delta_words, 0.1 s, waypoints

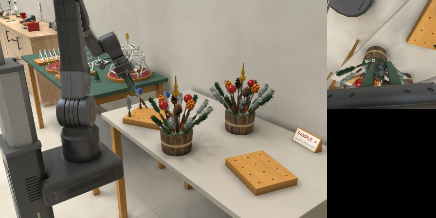R -151 487 1405, 38 92 -10, 10 7 99, 25. Base. Camera 756, -1 39 92, 100 3 0

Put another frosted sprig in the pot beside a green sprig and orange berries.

R right 17 down 18 near 38 tipaway 0 close 2 B500500500
